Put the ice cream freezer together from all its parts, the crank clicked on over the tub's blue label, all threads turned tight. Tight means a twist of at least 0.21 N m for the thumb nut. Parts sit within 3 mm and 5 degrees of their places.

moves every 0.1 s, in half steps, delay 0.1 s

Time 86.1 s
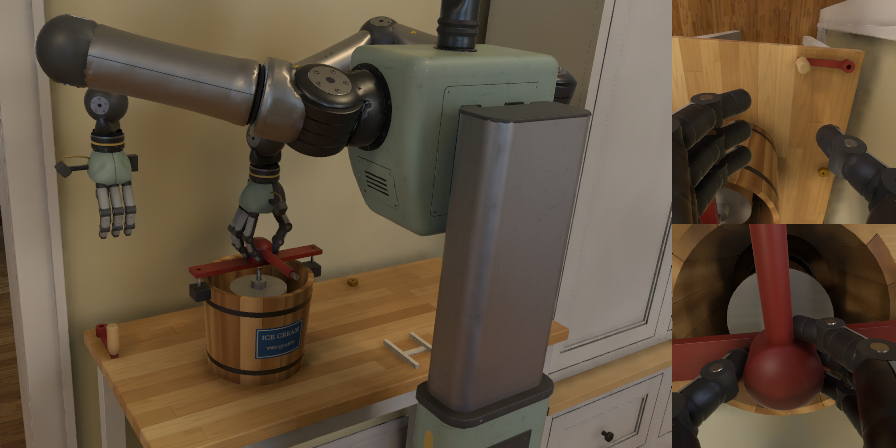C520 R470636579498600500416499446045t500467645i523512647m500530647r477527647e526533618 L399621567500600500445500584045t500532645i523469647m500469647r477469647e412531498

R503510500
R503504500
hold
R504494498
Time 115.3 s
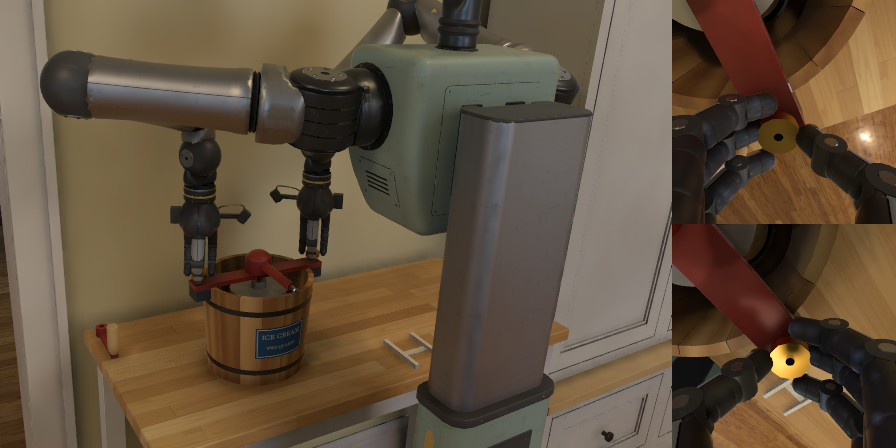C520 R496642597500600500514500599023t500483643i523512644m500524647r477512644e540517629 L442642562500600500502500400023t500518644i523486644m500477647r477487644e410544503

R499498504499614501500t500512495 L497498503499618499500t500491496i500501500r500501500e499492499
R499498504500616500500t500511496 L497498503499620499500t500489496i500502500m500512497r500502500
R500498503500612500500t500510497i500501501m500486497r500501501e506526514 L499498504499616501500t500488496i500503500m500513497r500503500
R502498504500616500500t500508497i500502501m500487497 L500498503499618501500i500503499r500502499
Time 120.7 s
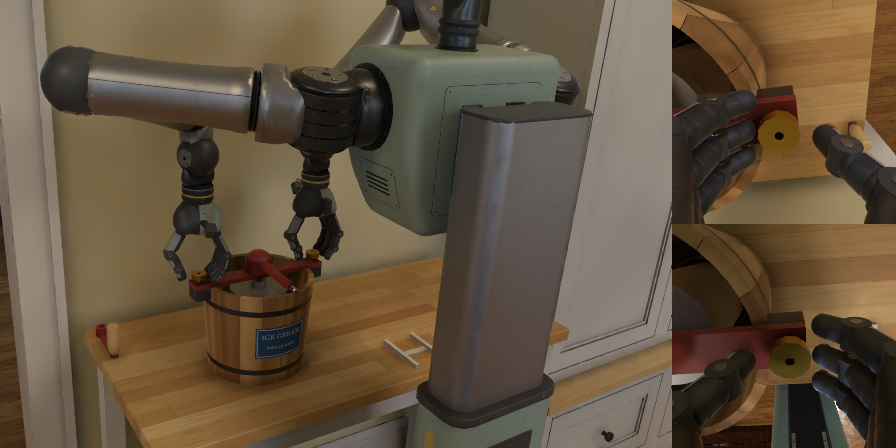C520 R496642598500600500577500563040t500470645i523528646m500528647r477527646e539515626 L441642562500600500413500451040t500530645i523472647m500472647r477473647e410543503

R507498498501384501500e500502500 L506498497501388501500
R507498498501384499500 L506498497501388501500
R506498500500386500500e498496496 L506498500501392501500
R506500500500398500500e499498499 L506498500501388501500e500500503
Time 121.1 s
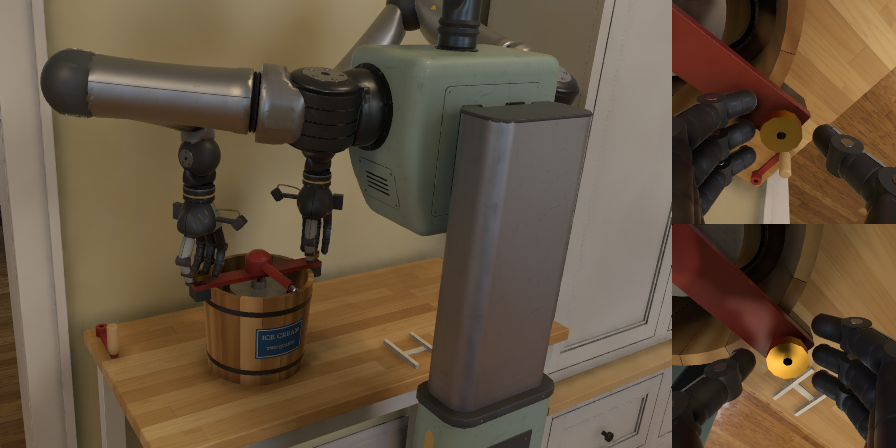C520 R497642598500600500503500600040t500470645i523528646m500528647r477527646e539514626 L441642562500600500476500403040t500530645i523472647m500472647r477473647e410544503

R504500498500424500500 L507498501501390501500
R503498500500454500500 L507498501503404500500
R503498500500480500500 L506500500501426499500
L503498500500454500500
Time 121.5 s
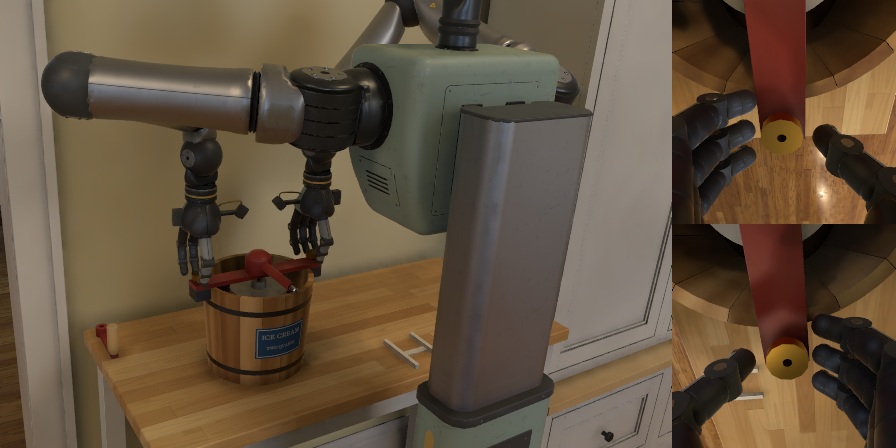C520 R497642598500600500446500584040t500470645i523528646m500528647r477527646e539513624 L442642562500600500552500415040t500530645i523472647m500472647r477473647e410545503

hold
hold
hold
R503498500500502500500t500503500i500497500m500496500r500497500 L503498497500502500500t500496500i500504500m500504500r500504500
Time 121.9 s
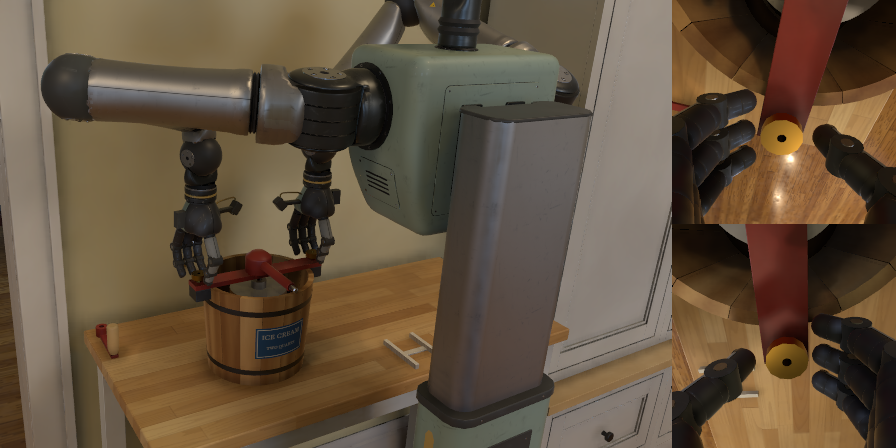C520 R497642598500600500445500583040t500470645i523528646m500528647r477527646e538513624 L442642563500600500569500427040t500530645i523472647m500472647r477473647e410545503

R504498498500504500500t500507500i500493500m500493500r500494500 L503498497500504500500t500492500i500507500m500508500r500508500
R504498498500506500500t500510500i500490500m500490500r500491500 L504498498500506500500t500490500i500510500m500510500r500506500
Rt500505500i500496500m500495500r500496500 L504498498500506500500t500494500i500505500m500506500r500506500
R504500498501504501500t500505500i500495500m500500499r500496500 L504498498500506500500t500494500i500505500m500500499r500505500
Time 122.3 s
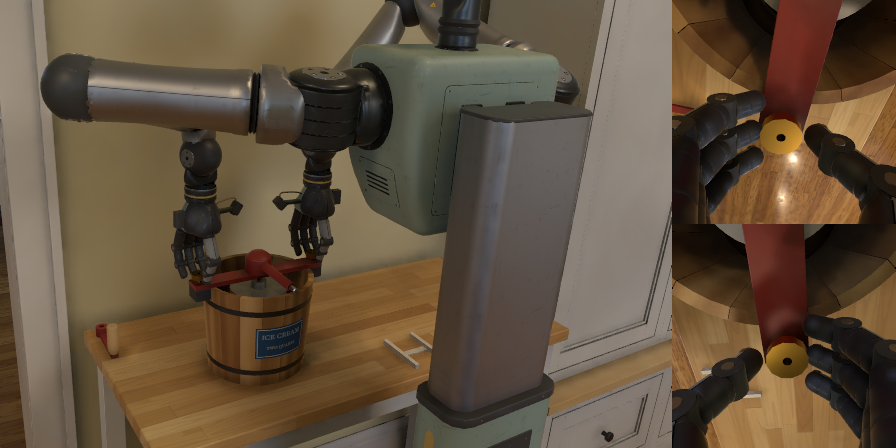C520 R497642598500600500447500585028t500477645i523520646m500522647r477521646e539513624 L442642562500600500566500425027t500523645i523480647m500477648r477479647e410545503

R504500498501510501500t500502500i500499500m500497499r500500501 L503498497500508500500t500495498i500502499m500505498r500503499e500494500
R504498498500526500500t500509497i500496499m500493498r500496499 L503498497500524500500t500489496i500505498m500509497r500505498e502494504
R504498498499548501500t500516493i500492497m500488497r500492497 L503498497500548500500
R501498499499576501500t500519492i500491497m500486496r500490497 L501498499500578500500t500497499i500500499m500507499r500500499
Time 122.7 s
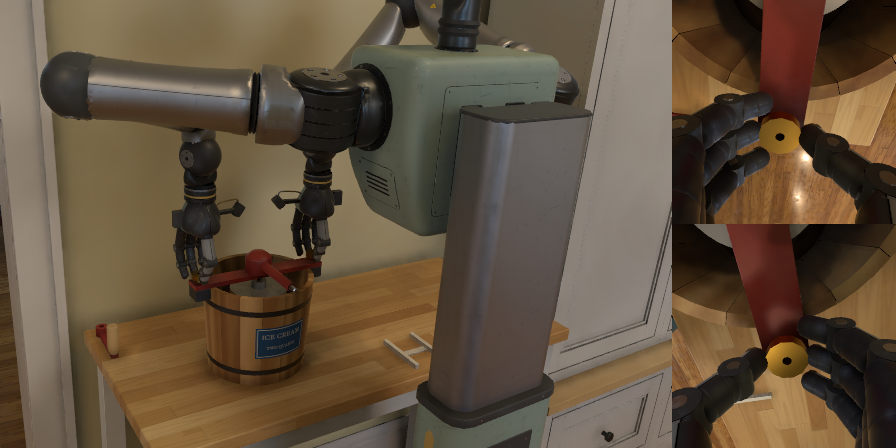C520 R497642598500600500460500592024t500481644i523517646m500522647r477518646e539514625 L442642562500600500555500416024t500519644i523484646m500477647r477484646e410544503

R500498500500602500500t500516493i500494498r500494498 L500498497500604500500t500497499i500500501m500509498r500500501e501496499
R499498501500614500500t500515494i500496499m500484495r500496499 L499498499497616500500t500496499i500500501m500510498r500500501
R499498501500612500500t500513495i500499500m500484496r500499500 L499498499497616500500t500494498i500502500r500502500
R499498504499612501500t500512496m500485496r500500501 L500498500499616499500t500493497m500511497e502494504
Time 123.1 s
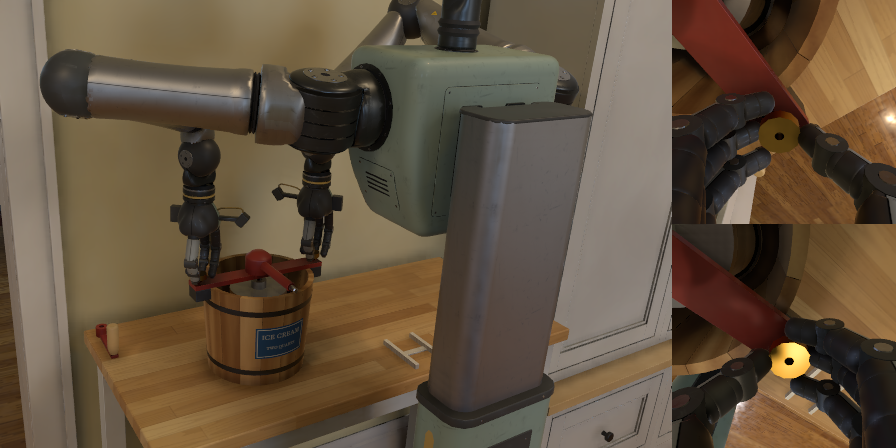C520 R496642597500600500534500594022t500483644i523509643m500523647r477510644e541519630 L441642562500600500480500402024t500519644i523485646m500477647r477485646e410544503

R499498504499612501500t500510497i500501501m500486497r500502501 L500498500499616499500i500502499r500502499
R500498503500614500500t500509497i500502501m500488497e508528518 L499498501497618500500t500492497i500502499m500512497r500502499
R500498506500614500500t500508497i500502501m500489497r500502500 L500498503497616500500t500491497m500513496r500502499
R500498506499612501500t500507498i500503501r500503501 L500498503500616500500t500492498m500513497
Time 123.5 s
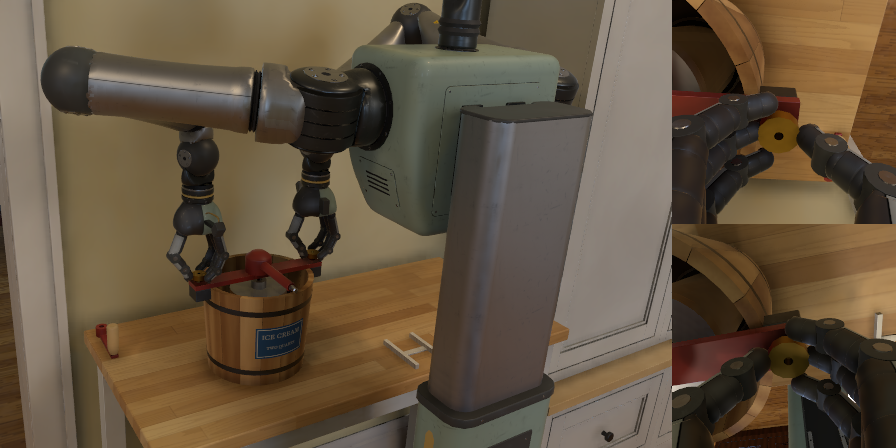C520 R496642598500600500593500536023t500482644i523511644m500523647r477512644e543526635 L441642562500600500412500453023t500518644i523487645m500477647r477487645e410543503

R502498504499616501500t500506498m500490497e510530515 L500498503500620500500r500501500e500492506
R503498506500612500500t500505499i500502501 L503498503497616500500t500493498m500512497
R503498506500616500500t500505498 L503498503497620500500t500494498m500511497
R503500506501616501500t500504498i500501500r500501500 L503498503499618499500t500495498i500499500r500499500e502494510
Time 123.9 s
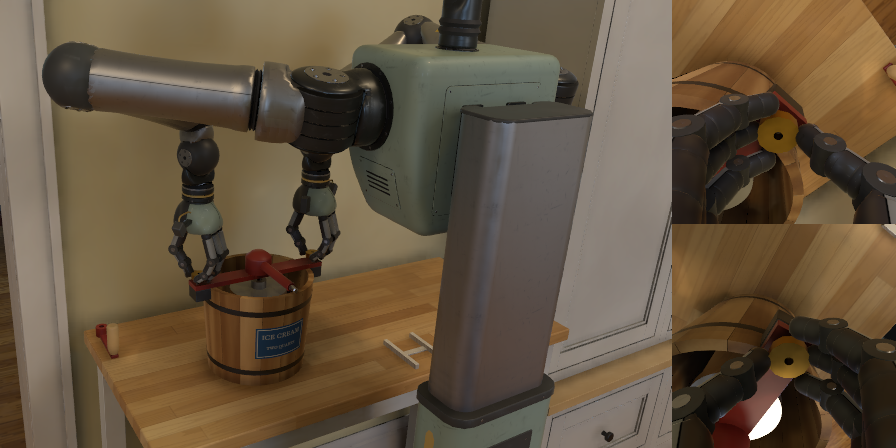C520 R496642599500600500588500453024t500482645i523513645m500523647r477514645e545532638 L441642563500600500408500538023t500517644i523487645m500476648r477488645e410541504

R504500504501614501500i500501500m500490497 L504498501500618500500t500496499i500499501m500510498r500498501
R506498503500614500500t500503499m500490498r500501500e507526510 L504498501500618500500t500497499
R506498503500616500500t500504499m500488497e504512504 L504498501500620500500i500499501m500511497
R506500503500616500500t500505498i500499500m500487497r500499500e501498501 L506500503500620500500m500509497r500499500e500494506
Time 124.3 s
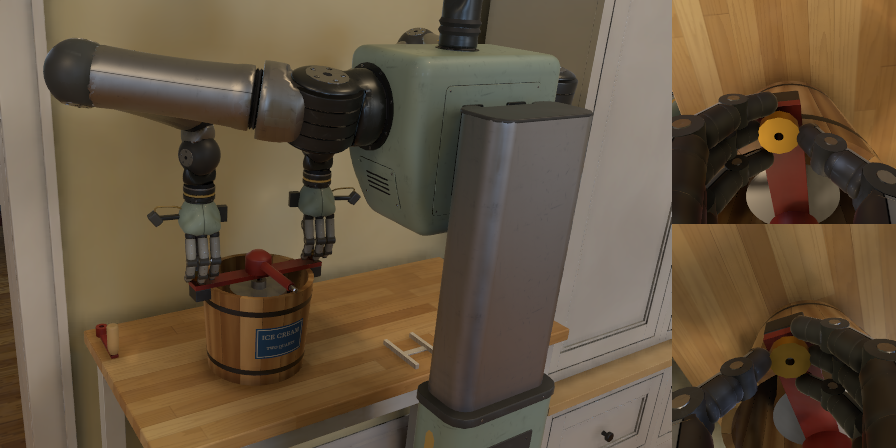C520 R497642599500600500522500402024t500482644i523514645m500524648r477515645e547539641 L441642564500600500471500596023t500518645i523486645m500477648r477486646e411540505

R506500500500612500500t500505498m500486496 L506498500500616500500t500498499i500499500r500499500
R506500500500612500500e501506501 L506498500497616500500m500508498
R506500500499616501500m500487497e500496500 L506500500497618500500m500509498e502492510
R506498500500616503500m500489497 L506498500499620499500t500496499m500510498
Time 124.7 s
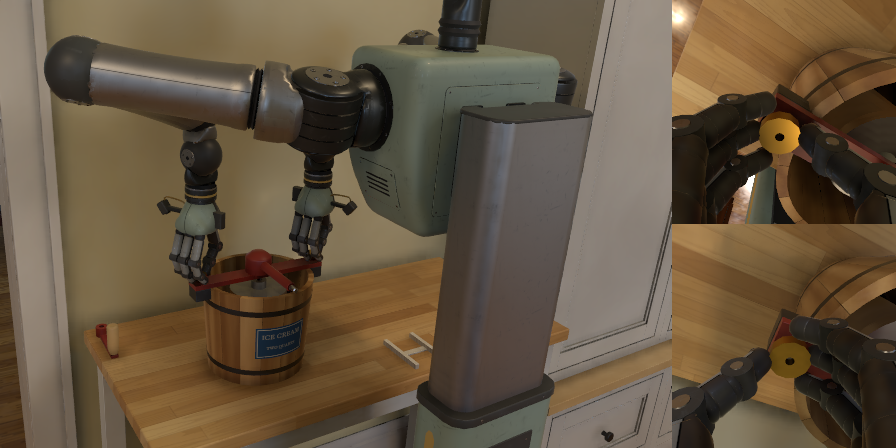C520 R497643599500600500441500420023t500482644i523513645m500524647r477514645e548540641 L442642563500600499556500583024t500519645i523485646m500477647r477485646e411539506

R504498498500614500500t500504499i500501500r500501500e499504499 L504498498500618500500t500494498i500501500m500511497r500501500
R504500498500614500500m500487496e496498496 L504500496500618500500e500494497
R504500498500610500500 L504498496499614499500
R503500500500590500500 L503498497499592499500
